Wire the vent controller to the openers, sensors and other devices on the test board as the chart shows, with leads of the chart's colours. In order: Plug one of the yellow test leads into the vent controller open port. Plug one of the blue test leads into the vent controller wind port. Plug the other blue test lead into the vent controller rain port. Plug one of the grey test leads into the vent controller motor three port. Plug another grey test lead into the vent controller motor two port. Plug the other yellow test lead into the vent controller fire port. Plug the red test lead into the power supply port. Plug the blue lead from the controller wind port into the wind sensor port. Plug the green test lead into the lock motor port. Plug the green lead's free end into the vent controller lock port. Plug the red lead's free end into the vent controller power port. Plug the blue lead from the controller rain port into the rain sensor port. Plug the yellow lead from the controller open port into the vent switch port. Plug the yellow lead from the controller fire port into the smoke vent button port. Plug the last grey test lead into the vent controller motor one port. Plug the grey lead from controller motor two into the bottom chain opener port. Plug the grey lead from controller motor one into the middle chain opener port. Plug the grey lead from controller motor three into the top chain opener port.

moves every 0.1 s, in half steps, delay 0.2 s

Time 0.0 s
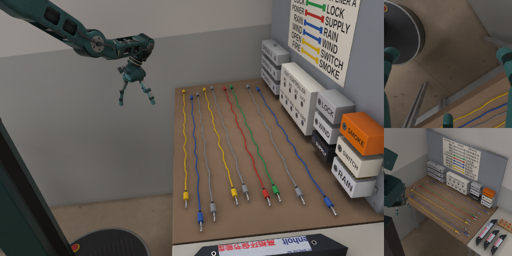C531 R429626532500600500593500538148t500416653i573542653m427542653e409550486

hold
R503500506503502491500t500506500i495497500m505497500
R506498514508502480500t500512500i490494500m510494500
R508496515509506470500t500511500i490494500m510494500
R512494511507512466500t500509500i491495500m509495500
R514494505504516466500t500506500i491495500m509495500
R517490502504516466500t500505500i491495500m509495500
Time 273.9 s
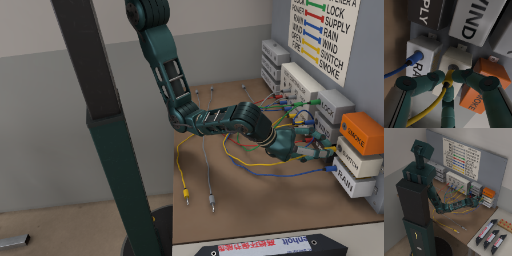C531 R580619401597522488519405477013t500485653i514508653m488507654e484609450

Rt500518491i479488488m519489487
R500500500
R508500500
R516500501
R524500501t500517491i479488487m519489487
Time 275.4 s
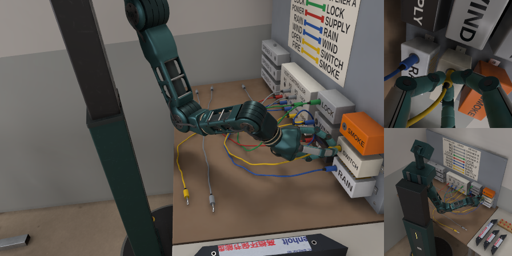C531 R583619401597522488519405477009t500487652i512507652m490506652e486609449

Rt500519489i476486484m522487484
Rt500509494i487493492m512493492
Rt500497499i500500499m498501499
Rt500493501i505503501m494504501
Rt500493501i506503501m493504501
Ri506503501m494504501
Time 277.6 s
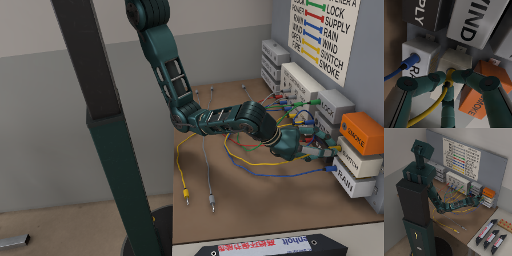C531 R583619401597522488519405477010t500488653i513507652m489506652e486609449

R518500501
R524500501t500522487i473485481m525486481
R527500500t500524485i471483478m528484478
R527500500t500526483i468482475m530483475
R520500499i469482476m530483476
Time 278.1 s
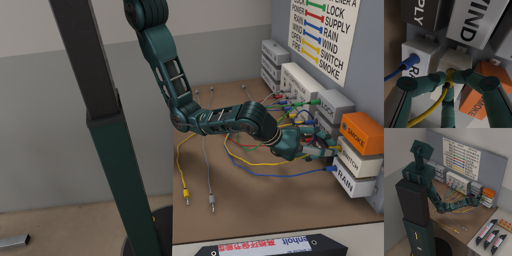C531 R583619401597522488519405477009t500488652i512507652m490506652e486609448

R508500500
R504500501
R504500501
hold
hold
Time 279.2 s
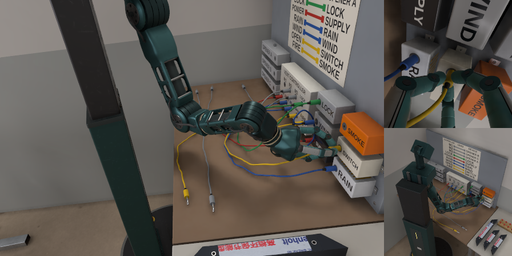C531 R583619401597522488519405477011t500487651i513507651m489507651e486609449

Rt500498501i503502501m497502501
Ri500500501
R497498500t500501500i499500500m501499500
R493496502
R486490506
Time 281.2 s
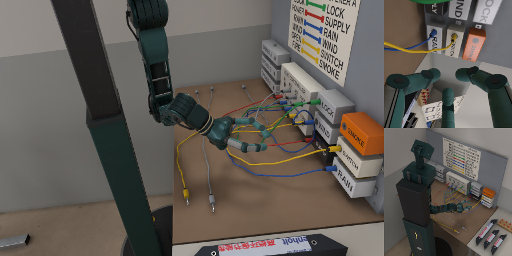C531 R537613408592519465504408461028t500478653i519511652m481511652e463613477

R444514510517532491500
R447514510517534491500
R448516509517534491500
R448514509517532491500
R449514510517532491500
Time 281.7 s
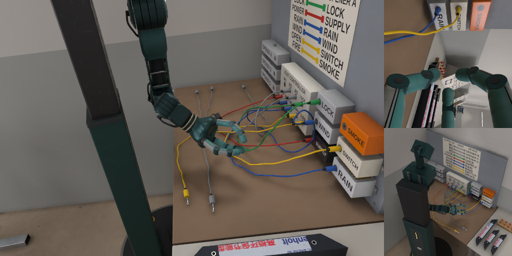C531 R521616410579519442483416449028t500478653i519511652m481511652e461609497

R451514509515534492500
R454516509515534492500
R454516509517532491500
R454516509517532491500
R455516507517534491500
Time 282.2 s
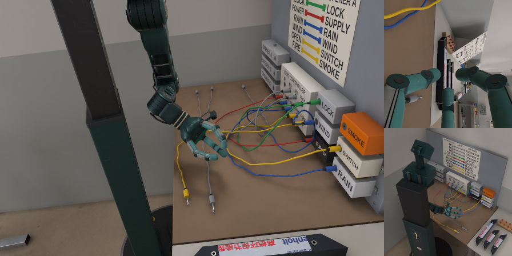C531 R508620412561524424461426445028t500478653i519511652m481511652e467602511

R458516507517534491500
R458516507517532491500
R461518507517532491500
R462518506517534491500
R463520507517534491500
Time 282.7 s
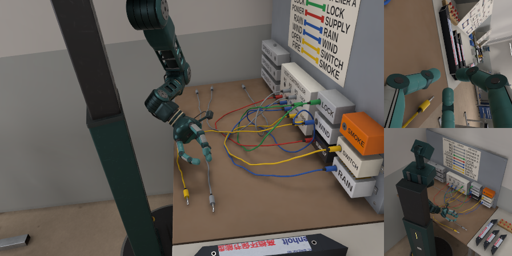C531 R495625414539532414439438450028t500478653i519511652m481511652e479596518

R463520507515532492500
R468520505515532492500
R469520504517532491500
R475524504515528492500
R477530504513522495500
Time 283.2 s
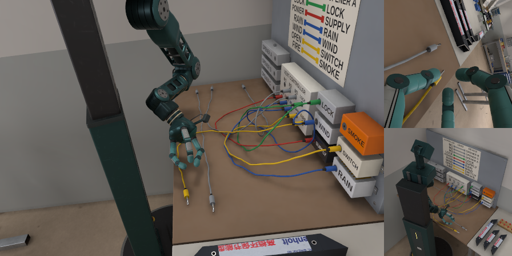C531 R485630415516543411422450462028t500478653i519511652m481511652e487592521

R485524502507512498500
R492512500
R500504500500502500500
hold
hold
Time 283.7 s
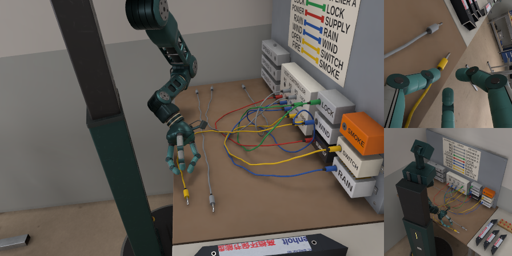C531 R480636416503550414415457471028t500478653i519511652m481511652e485592522

hold
R500512470t500501500i499500500m501499500
R502524445500502500500
R504528438
R503528450
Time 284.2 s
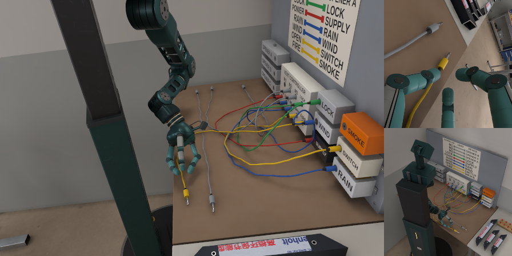C531 R480637414503550414414457472027t500478653i519511652m481511652e480593522

R500528467
R502524483
R500518494
R500512500
hold
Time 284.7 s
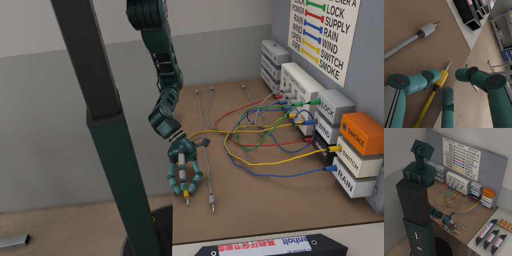C531 R481644402502550413414457473026t500479653i518511652m482510652e470601513

hold
hold
Rt500505500i496498500m504498500
hold
Rt500505500i496498500m504498500
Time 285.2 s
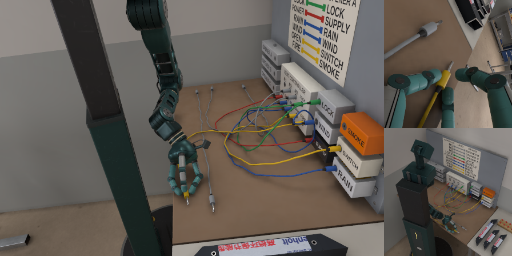C531 R481645402502550413414457473024t500480652i518511652m482510652e469601513

Rt500500499i496498500m499500500
Rt500501499i499499499m501499499
Rt500505498i496498497m506497497
Rt500507498i495497497m507496497
Rt500506498
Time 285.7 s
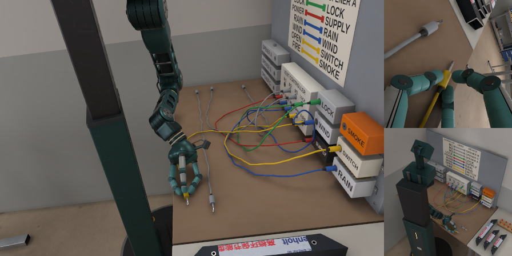C531 R481646402502550414414457473016t500483652i513508652m485509652e469601513

Rt500504499i499499500m505497498
Rt500502499i502501501m504498499
hold
Rm504498498
hold
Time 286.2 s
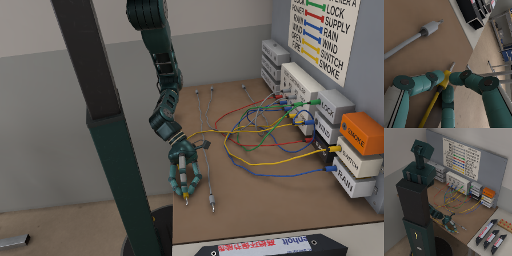C531 R481646403502550414414457473013t500484653i510506650m486508652e470601513

R500496497497500500500
R500486494494500500500
R500474489493498502500
R505462480490494505500
R513456468486488506500
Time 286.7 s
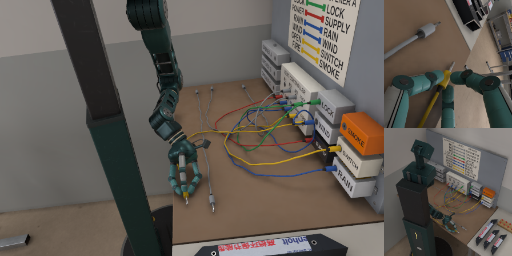C531 R481644402502548412414456474013t500484653i511506650m486508652e470601513

R525450458483482509500
R537450452482474513500
R544450450482470516500
R548456454482470516500
R552460459484468515500
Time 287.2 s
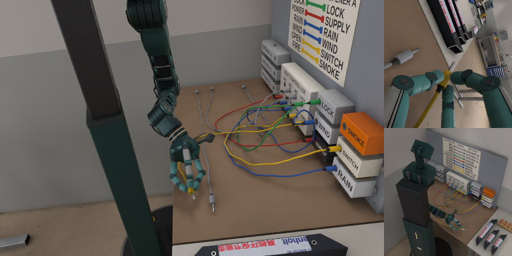C531 R487632392513536408423445467013t500484653i511506650m486508652e466605507

R558464464485468516500
R563466468486468517500
R568470474486468517500
R570472478488466516500
R573472486488466516500
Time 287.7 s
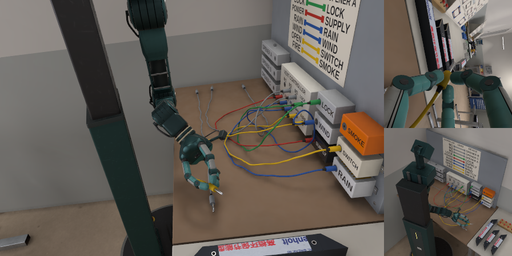C531 R502621382534527410443429457013t500484653i511506650m486508652e463610491

R576472492488466516500
R579474497488466516500
R579474503488466516500
R581474510489468515500t500504498m502498499
R584472516489466515500
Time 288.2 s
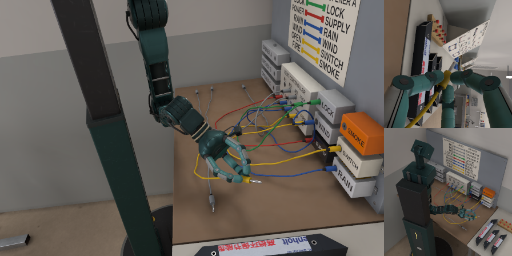C531 R523614380556524421469418453013t500484653i511506650m486508652e464613475

R586472523489466515500
R586472528489466515500
R588472535486466515500
R588470541488466513500
R585468547489466512500
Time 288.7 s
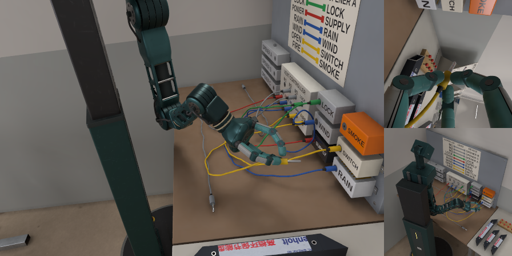C531 R546607386574525438494410456013t500484652i511506650m486508652e471613461

R578470548488468510500
R569474546489472509500
R558478540493478507500
R546484532496482504500
R533496523499488504500
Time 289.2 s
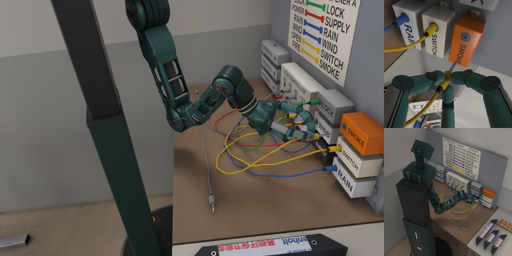C531 R567600398586527457513406467013t500484652i511506650m486508652e482611453

R522502512500492503500
R510504507501496501500
R503502503
hold
R500500500
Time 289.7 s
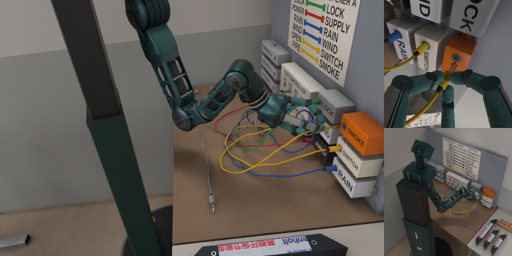C531 R573599403589529464519407469013t500484652i511506650m486508652e487609450

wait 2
R507500501499504504500
R516498501499508507500
R520498502500508506500
R520500502
R520500502
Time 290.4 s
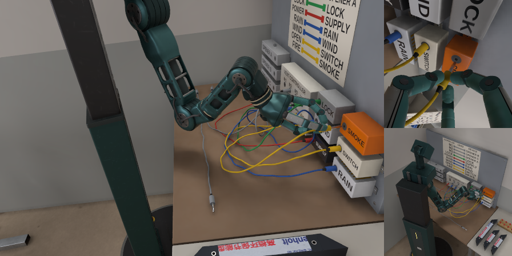C531 R575599403586532461520407469013t500484652i511506650m486508652e489608450

R518498501
hold
R504500501
hold
hold
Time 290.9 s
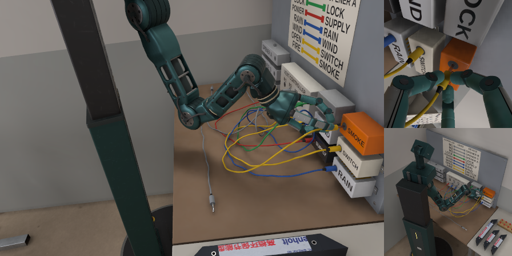C531 R579599403586533460520407468013t500485652i511506650m485508652e493607450

R501500499i498499499m506496497
R501502499t500506498i496497498m509495496
R504502498t500507497
R508502500i496498498
R514500500t500508496i497498498m509494495
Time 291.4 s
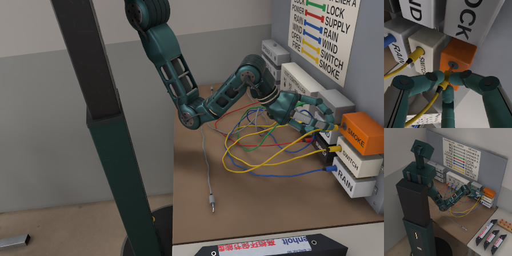C531 R579599403586533460520407468011t500485652i509505649m486508652e493607450

R516498501t500509496i496498498m511493494
Rt500510495i495497497m514492493
R511500500t500512494i494497496m515491491
Rt500513494i494496496m517490490
Rt500515493i492495495m519489489
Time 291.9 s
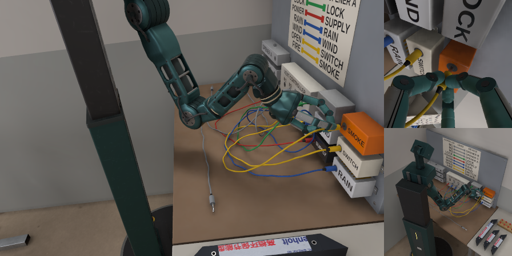C531 R581599403586533460521407468007t500485652i504502647m487508652e494607449

hold
Rt500508496i496498497m510494494
Rt500501499i501500500m501500499
Rt500499500i501501500m499501500
Rt500499500i502501501m499501500
Rt500498500i503502501m499501500
Rt500498500i503502501m498501500
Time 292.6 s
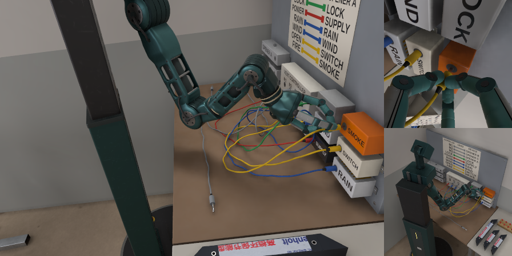C531 R581599403586533460520407468008t500484652i503502646m486508652e494607449

Rt500496499i504502500m496502499
Rt500496499m497502500
Rt500498500i503502501m499501500
Rt500499501i507504503m499500501
R499502499500496497500t500499501i508505504
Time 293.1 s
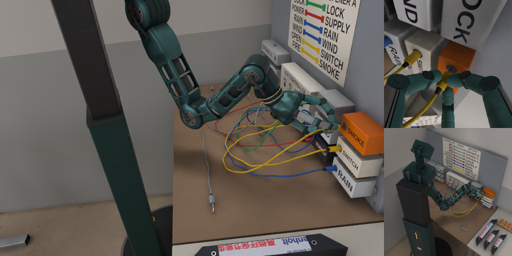C531 R582599403586533460520407468017t500480651i508504647m482510651e494606449

R496504496500488492500i508504504
R493506493501480487500i505503503m499500500
R491506492501478484500
R491508492501478482500i502501501
R493508493501478482500
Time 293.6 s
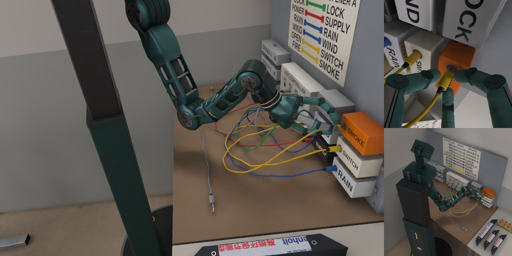C531 R581600402590528467518406470025t500478652i517510652m481511652e491607449

R494504495501482487500
R496502496500490494500
R499500499
hold
Rt500505500i496498500m504498500
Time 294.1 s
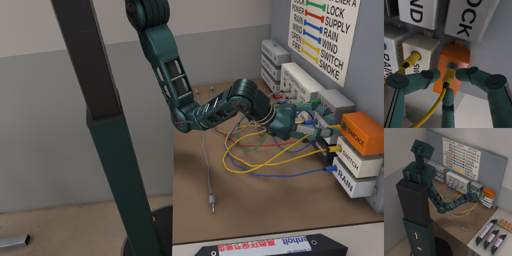C531 R580601401597517483511405471027t500478652i519511652m481511652e486608447

hold
Rt500505500i496497500
Rt500505500i495497500m504498500
Rt500505500m504498500
Rt500499500i495497500m504498500
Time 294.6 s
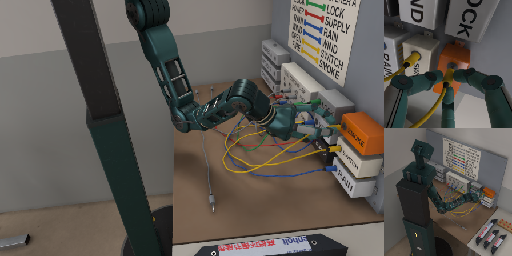C531 R580601401597517483511405472018t500483652i515509653m484509652e486608447

Rt500499499i500500499m504498500
Rt500502499i498499499m501500500
Rt500510496i489493493m509495494
Rt500517493i480489488m517490489
R504500501t500516492i479488487m518490488
R510500501i480489488
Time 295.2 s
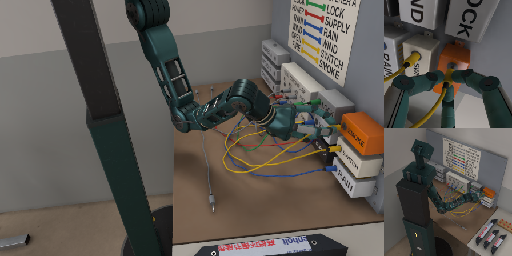C531 R580601401597517483511405472012t500485652i512507653m488507652e486608447

R518500501t500516492i480488487m519490488
R525500499t500518490i477487485m521488486
R531500502t500520489i475486483m523487484
R537500502t500521488i474486482m524486483
R537502502
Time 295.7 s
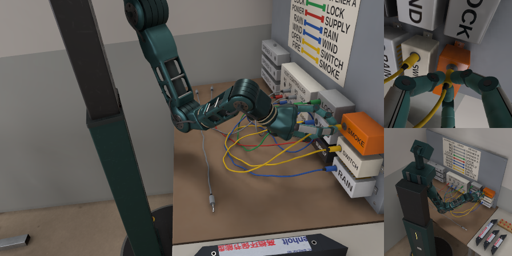C531 R581601401597517482511405472009t500487652i511506652m489506651e487608447

R525502499
R517502499
R507502498
R504502498
R504502498
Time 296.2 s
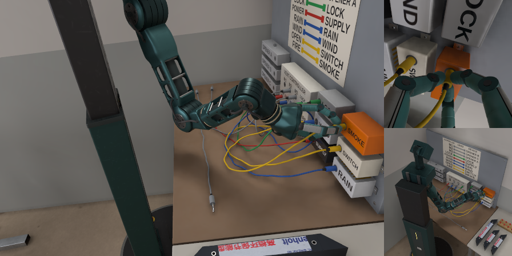C531 R583601402597517482511405471009t500487652i511506651m489506651e489607446

hold
hold
Rt500512494i485491491m514492492
Rt500501499i498499499m501499499
Rt500499500i501500500m499500500
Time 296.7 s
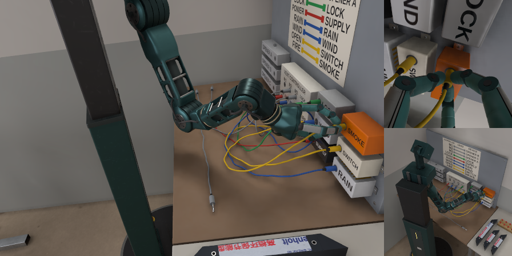C531 R583601402597517483511405472010t500487652i511507652m489506651e489608447

Rt500499500i501501500m499501500
Rt500498500i501501500m499501500
Rt500498500i502501500m498501500
Rt500494500i505503500m495503500
R500500500i506503500
Ri505503500
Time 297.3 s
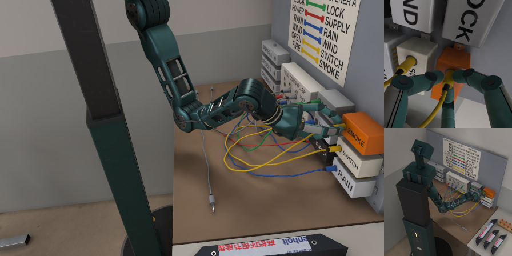C531 R584601401597517483511405472016t500483652i514508652m486508652e489607446

Ri502501500
R499498501
R494496503m499501500
R486494509
R475488515
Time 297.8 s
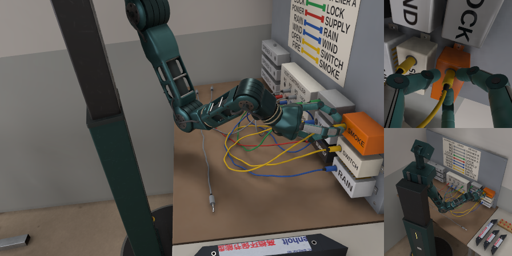C531 R584601402597517482511405472026t500479652i519511652m482510652e489607446

R472472521
R477446522
R482428519
R486422517
R486426506498502496500
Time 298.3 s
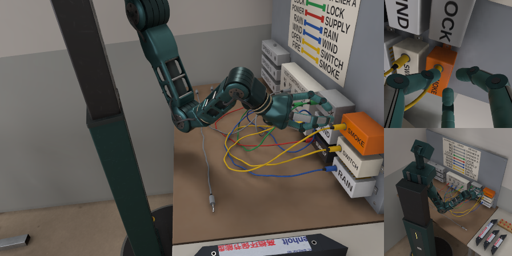C531 R578593406597517482511405472027t500479652i519511652m481511652e487608448

R480440487497508492500
R469458469498516487500
R458480458502524486500
R449500458508530486500
R445512459512534484500
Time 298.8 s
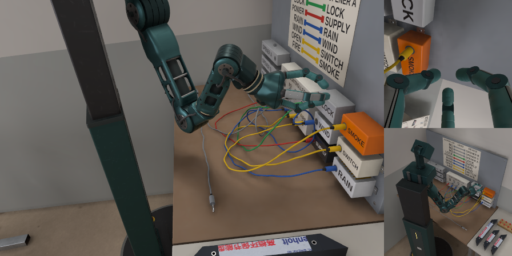C531 R572577403596510474503404472027t500479652i519511652m481511652e490606443

R444518464514534485500
R442524468517532488500
R441528472518532487500
R441534475518532487500
R438536481519532488500
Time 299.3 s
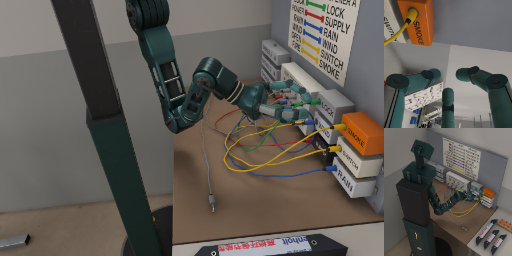C531 R557581392586505449482409462027t500479652i519511652m481511652e479611451

R437538485521532489500
R437542491521532489500
R438544496519530488500
R436546501521530489500
R436548504521530489500
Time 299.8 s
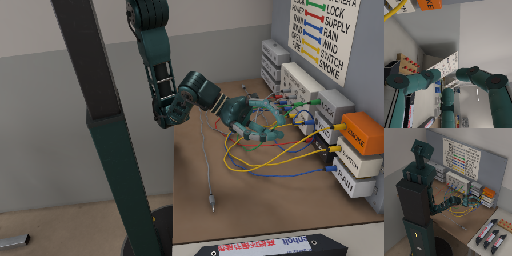C531 R540591388568508427461420455027t500479652i519511652m481511652e468613465

R435548508521530489500
R435550514522530491500
R437552518524530489500
R437556523524530489500
R437558529524530492500
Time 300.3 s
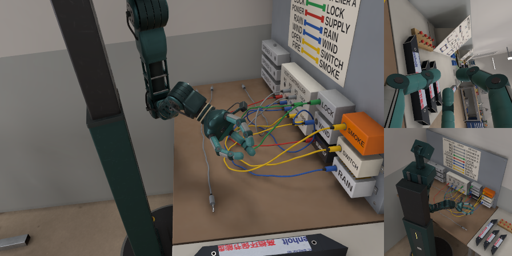C531 R523604389548518414442433453027t500479652i519511652m481511652e459612482

R440558535524528492500
R442560539524528492500
R443564543525528493500
R448562544524524495500
R455558543521522495500
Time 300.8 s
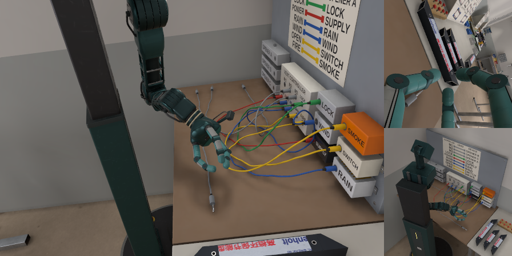C531 R506620398527535410425449458027t500479652i519511652m481511652e453607500

R467552538518516498500
R484548526514506502500
R496536513510500504500
R500520506
hold
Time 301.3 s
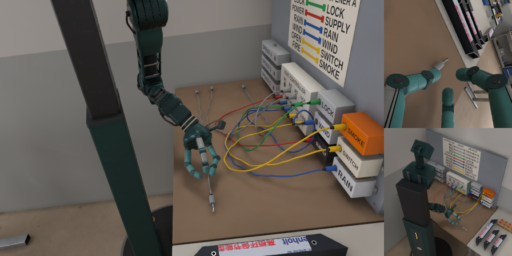C531 R497635407516549414419457460027t500479652i519511652m481511652e449601510

hold
hold
R508512471500502500500t500501500i499499500
R514526444t500504499i495497498m505497499
R515532437t500501500i499499500m501500500
R510530449t500503499i496497499m504498499
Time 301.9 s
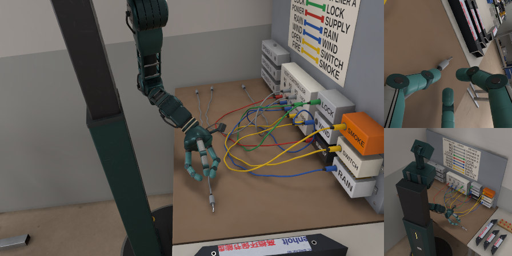C531 R498637406515550415419457460027t500479652i519511652m481511652e449602509

R505526469t500498501i502501501m498501501
R501522484
R501516496
R501512499
hold
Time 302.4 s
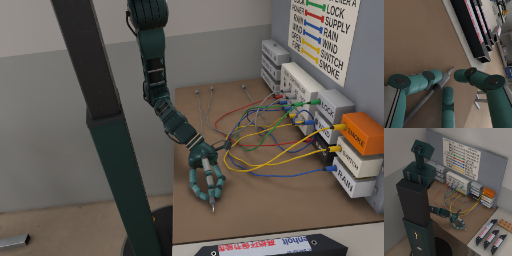C531 R500644394515550415419456460023t500480652i517510652m483510652e455607499

R500504500
Rt500502500i498499500m502499500
Rt500505500i496498500m503498500
hold
Rt500505500i496498500m503498500
Rt500499500i496498500m499500500
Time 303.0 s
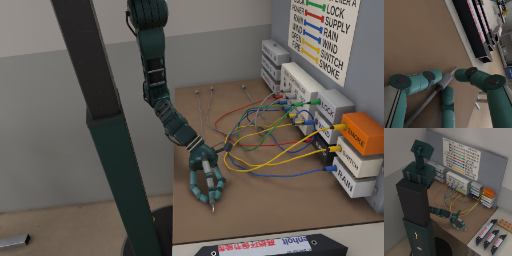C531 R500646394515550415419456461021t500482652i517510652m484509652e455607499

Rt500501499i499500499m501499499
Rt500505497i496498497m505497497
Rt500506497i496497497m506496497
hold
hold
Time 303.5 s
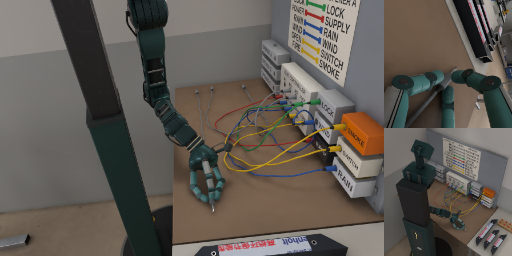C531 R500646394515550415419456460015t500484652i512507651m485509652e455607499

R500492497499502499500t500504499
R503480494496502496500
R508466491491498495500i501500501m504497499
R515456490491496495500t500502499i502501501m503498499
R529448492491492492500
